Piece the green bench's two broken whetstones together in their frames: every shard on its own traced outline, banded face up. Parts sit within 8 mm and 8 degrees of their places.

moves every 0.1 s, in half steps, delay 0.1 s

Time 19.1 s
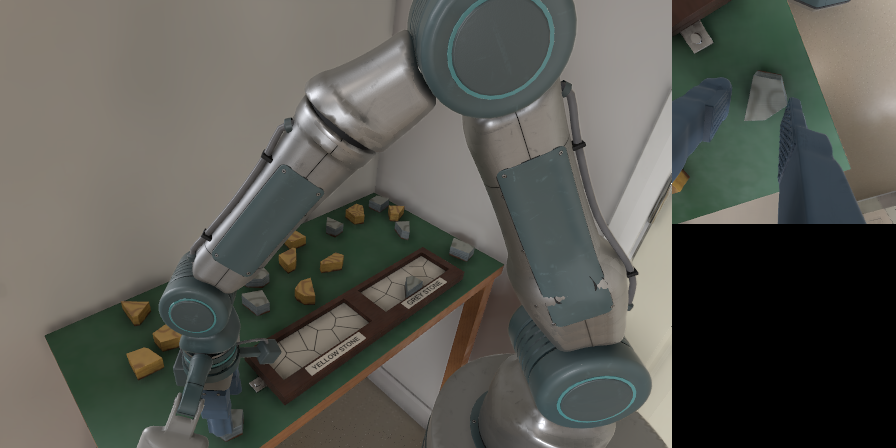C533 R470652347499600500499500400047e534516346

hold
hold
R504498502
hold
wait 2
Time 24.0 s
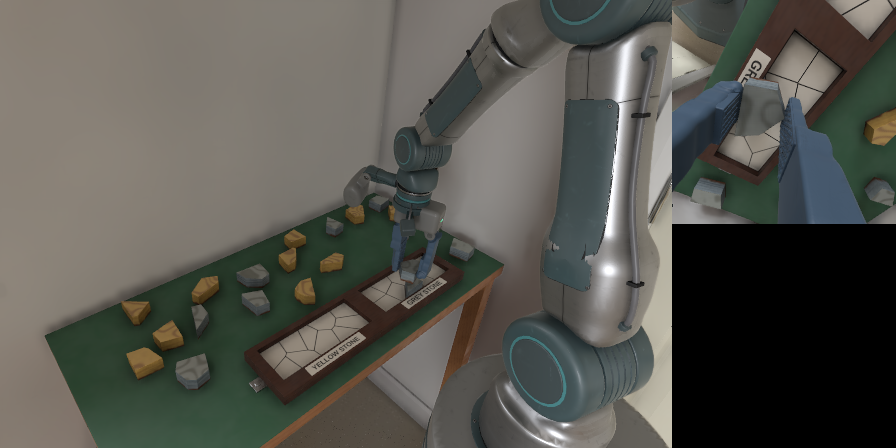C533 R547643434498600499420499560037e572509375

R538520544504532496500
R520512524502516498500
R507504509502506498500
hold
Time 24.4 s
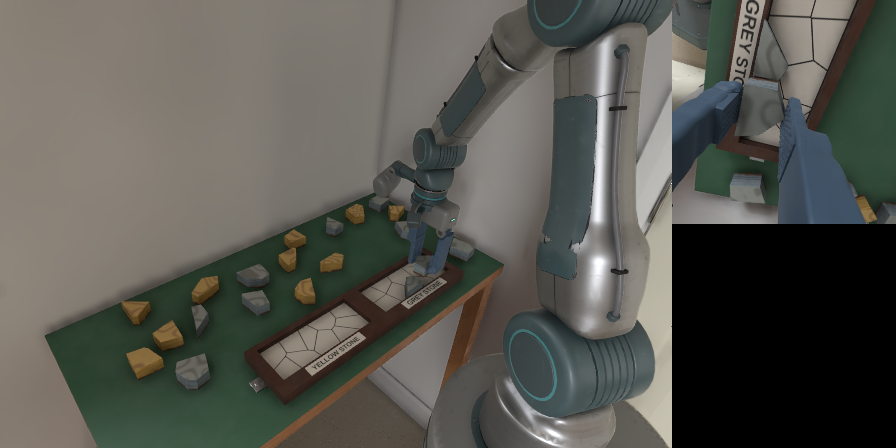C533 R554647442499600500434499575037e572511381

R500498498
hold
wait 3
R498498496
hold
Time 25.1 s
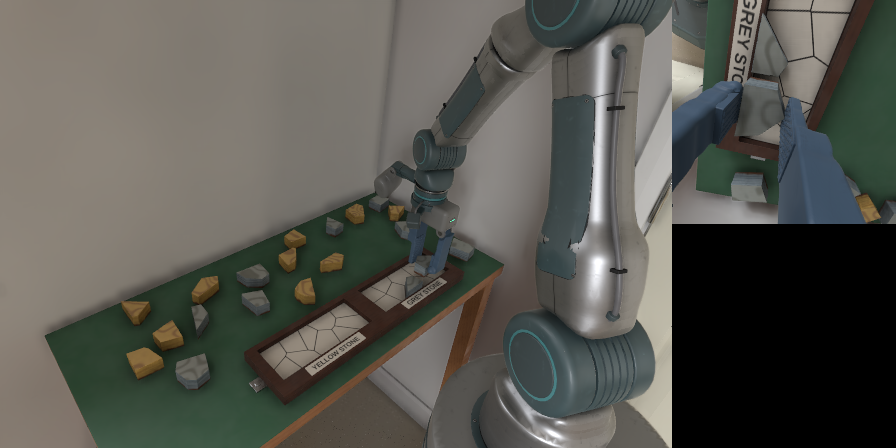C533 R554647442499600500434499575037e572511381

hold
hold
R500504498
R500514498498500500500
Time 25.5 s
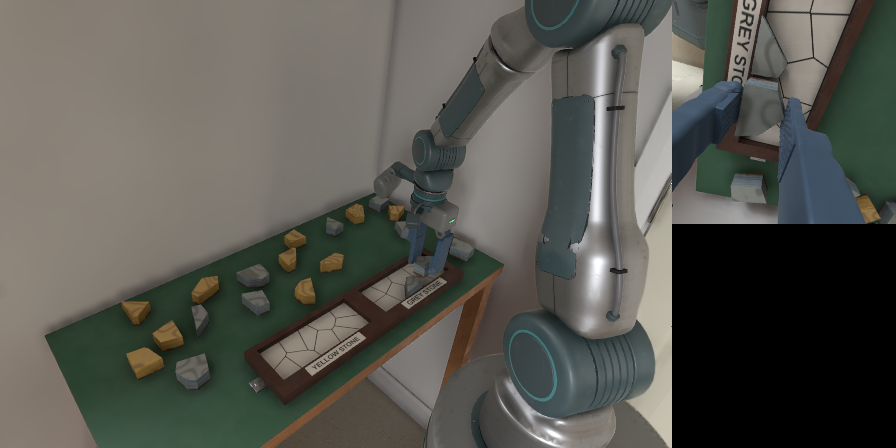C533 R554647442499600500434499575037e572511382

R500520496
R500520496
R502516496
R500512498
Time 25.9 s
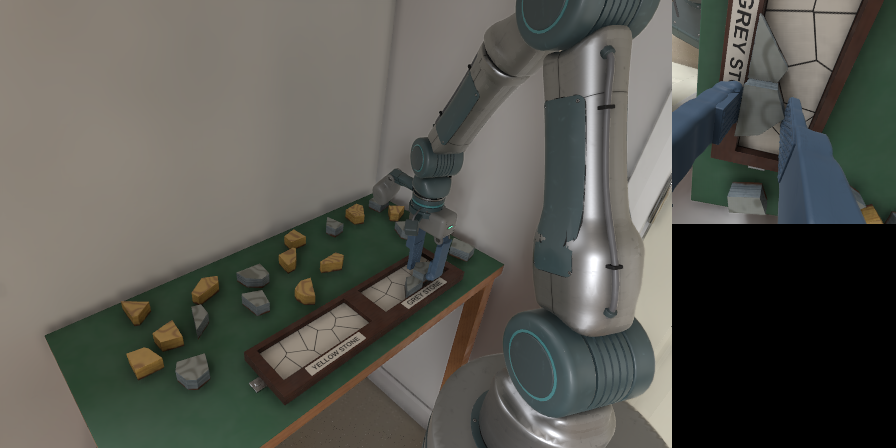C533 R554652442499600499434500575037e571513385

R500510498
R500508496
R502506496
R502504496
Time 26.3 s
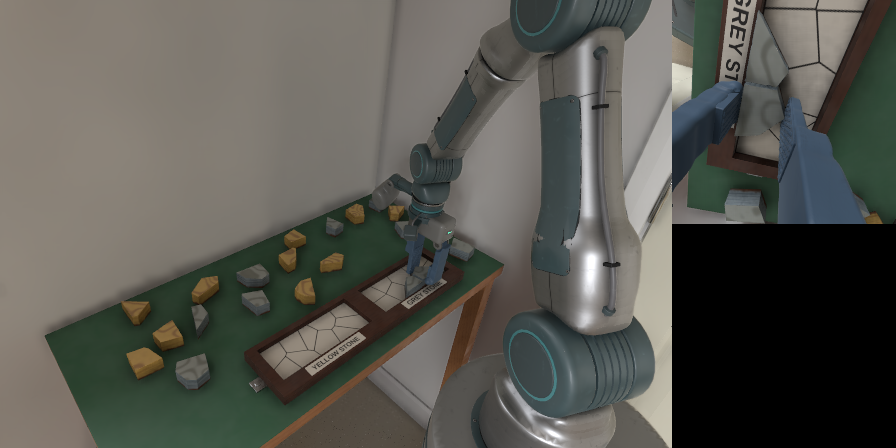C533 R554654442499600499434500575037e570514387

hold
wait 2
R500498498500498500510
R500498498500498500506
hold
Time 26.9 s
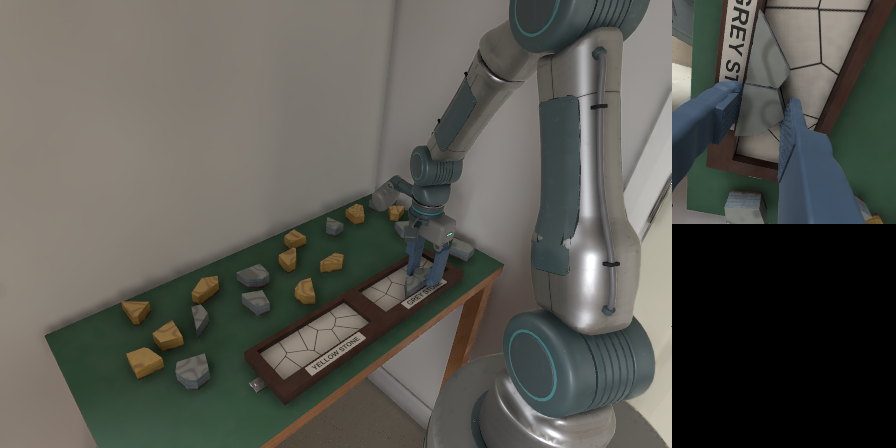C533 R554655442499600499434500575037e570514388

hold
hold
hold
R500488498
R500476498
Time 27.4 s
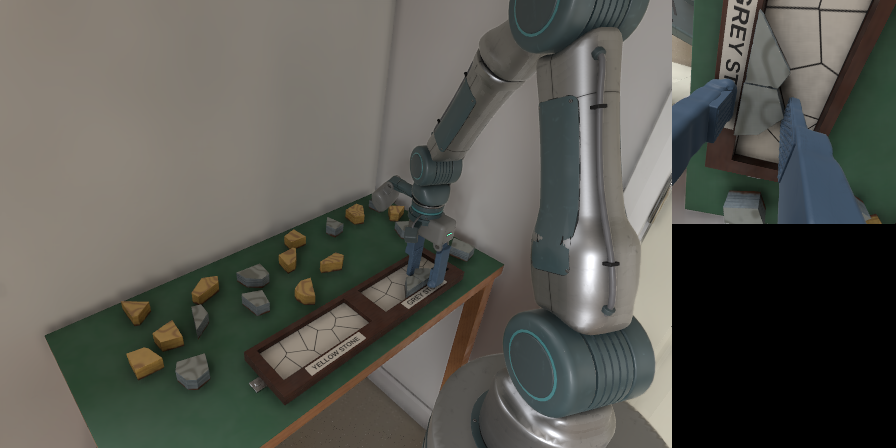C533 R554654442499600499434500575043e570514387

R500462500
R498454498502502500510
R484456494
R465464491500506500500
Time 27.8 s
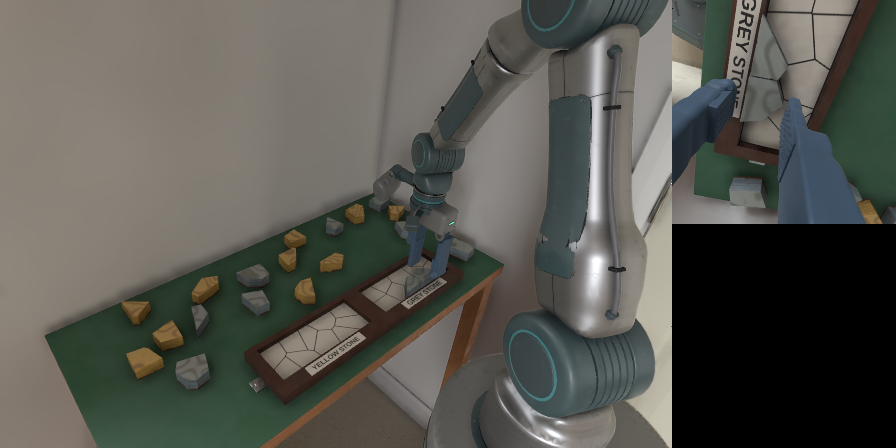C533 R553646441499600500434499575044e572511381

R433478485500510500500
R406490477500514500500
R384498471500516500500
R374498470500518500500
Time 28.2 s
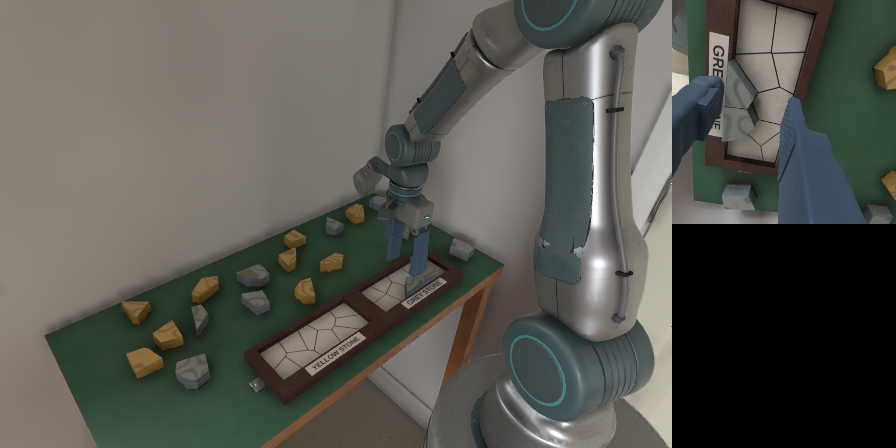C533 R535644438500600500441500581053e565511378

R368498469500520502500
R368498469500520502500
R368504469500520502500
R368508469500520502500
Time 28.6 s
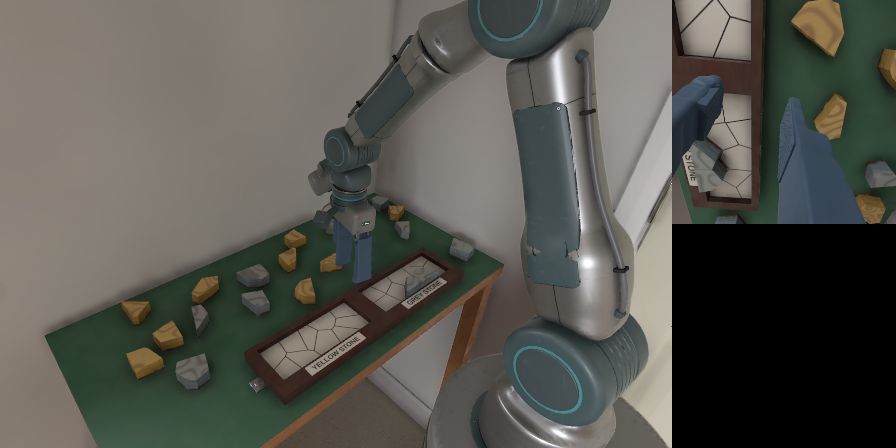C533 R509644432501600500453500588053e553514379

R368516469500518502500
R374520470500518502500
R388524473500516504500
R410524479500514504500
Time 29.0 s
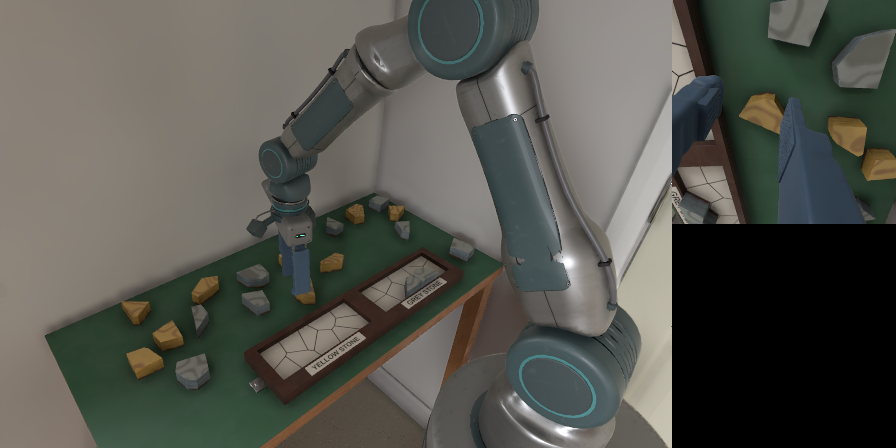C533 R483648426501600500465500594053e539521381

R443518486
R471512493500504502500
R490504497
hold
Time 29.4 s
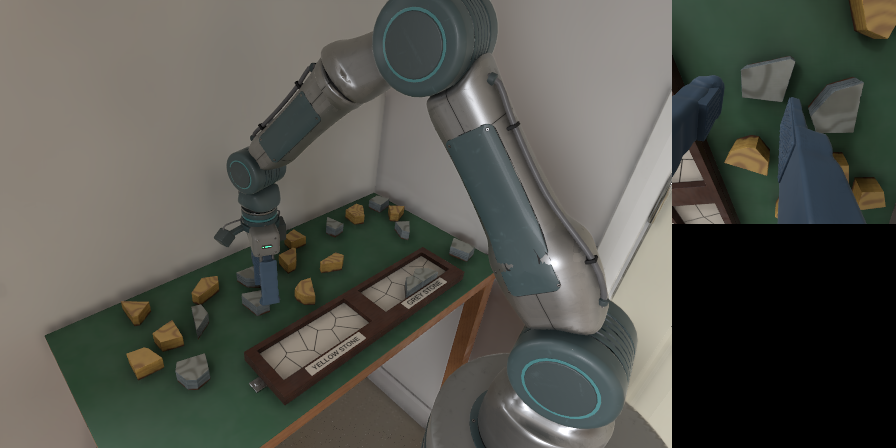C533 R475651424500600500469500595053e533524381

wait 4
R502498500
hold
hold
hold
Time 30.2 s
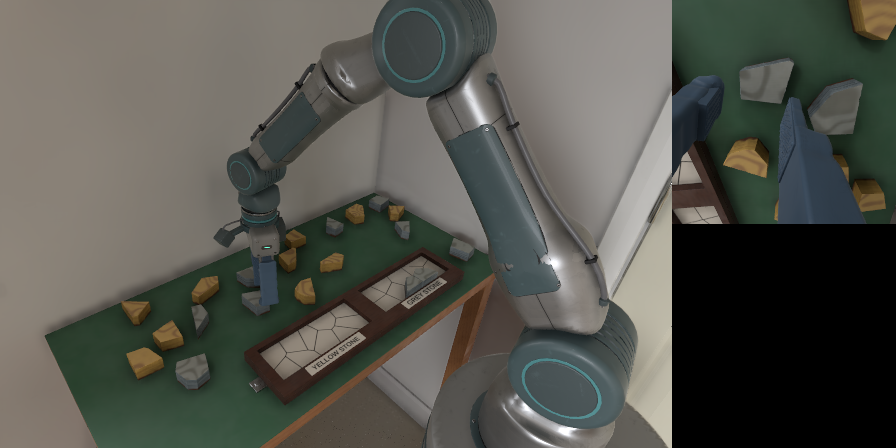C533 R475651424499600500469500595053e533524381

R502504496502502500500
R502512496
R502520496
R502524496
R502520496
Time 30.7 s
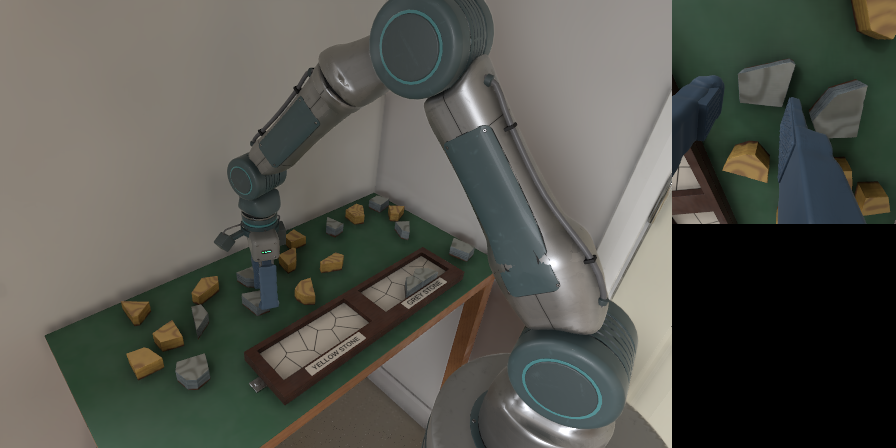C533 R475655424500600500469499595053e531526382

R502512496
R502504496
hold
hold
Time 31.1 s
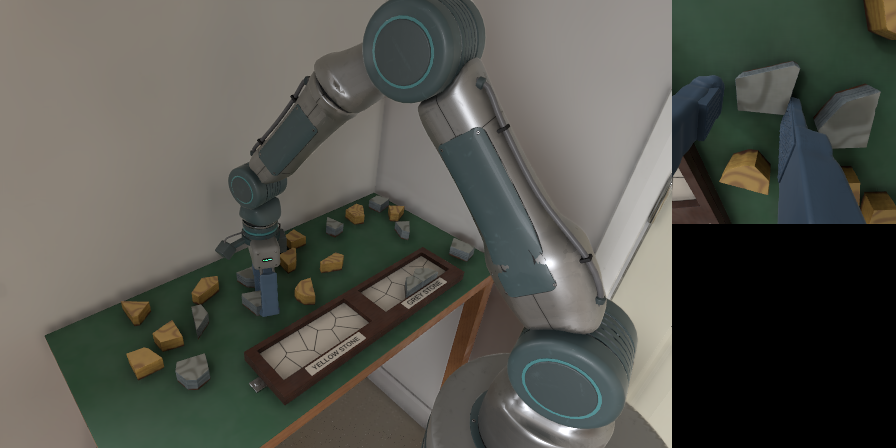C533 R475657423500600501469499595053e531526383

R500498500500500500482
hold
hold
hold
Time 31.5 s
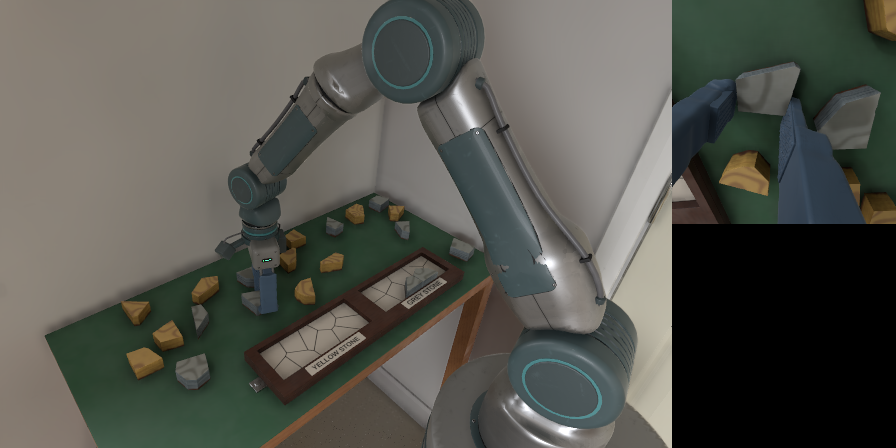C533 R475658423500600500469499595042e531527383

hold
hold
R502490498
R502482498
R504470498500498500500
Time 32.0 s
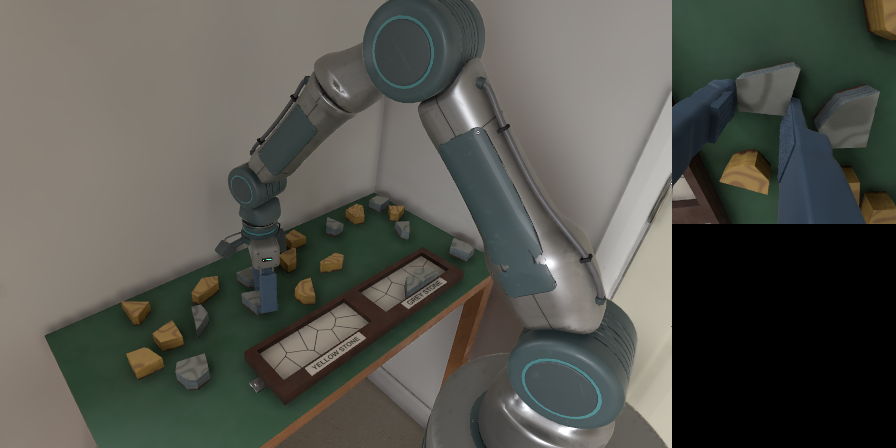C533 R475656423500600500469499595042e531526382

R510460499500490500500
R528450503500472500500
R548446503500452498500
R570448505500430500500
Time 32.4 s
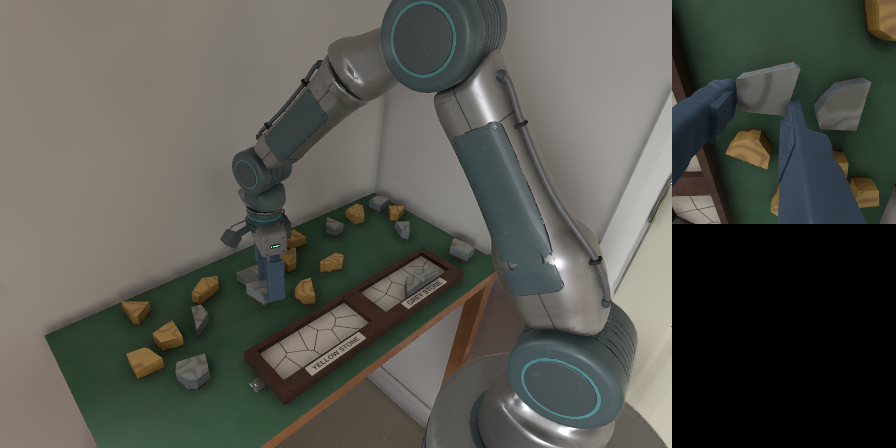C533 R480647424500600501452499588042e538521379

R584456504498414500500
R594468505498406498500
R594480505500402498500
R594490505500402498500
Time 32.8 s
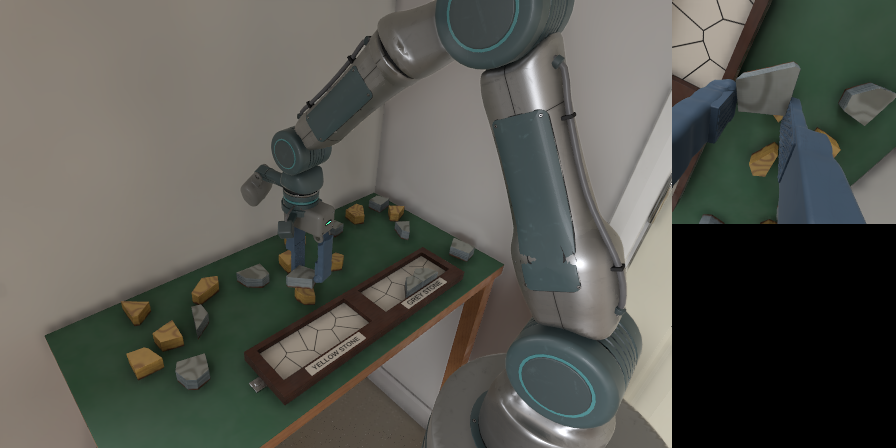C533 R498641425499600500409499541042e551514375

R594496505498402498500
R594500505498402498500
R594504505500400500500
R594510505500402500500
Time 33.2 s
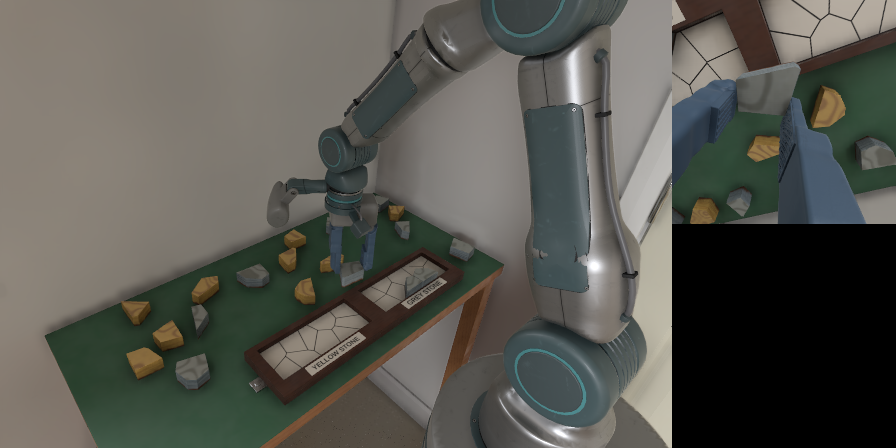C533 R517641426499600500404499472042e560510373

R592516505500404498500
R580518504500416496500
R564518502500432498500
R540514500500456498500
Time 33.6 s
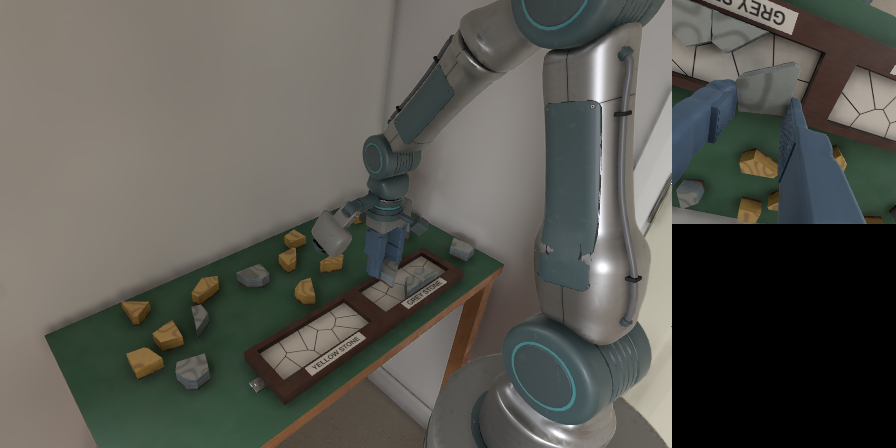C533 R534645428499600500436499423042e566509373

R522510500500476498500
hold
hold
hold
